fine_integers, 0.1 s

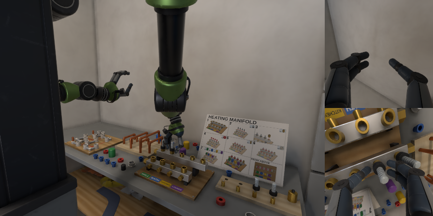R 547 53 117, 4 20 -98, 23 95 20, 35, tips 0 -26 145, 12 26 147, -12 25 146. L 394 222 479, 88 0 47, 47 0 -88, 44, tips 0 31 145, 12 -30 147, -12 -30 147. Base. Camera -195 -395 481, 81 56 -17, 57 -82 0
54653,5254,11677,3607,30851,3188,3481,0,-2646,14543,1151,2571,14696,-1152,2520,14623,39421,22231,47909,-8455,8450,-14014,4439,0,3146,14536,1151,-3003,14672,-1152,-3003,14672,0,0,0

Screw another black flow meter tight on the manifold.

54639,5162,11702,-7188,30938,2978,3433,0,-2629,14490,1152,2559,14701,-1152,2530,14617,39424,22209,47915,-8447,8446,-14011,4448,0,3171,14540,1152,-3032,14678,-1152,-3032,14678,4,-6,-4
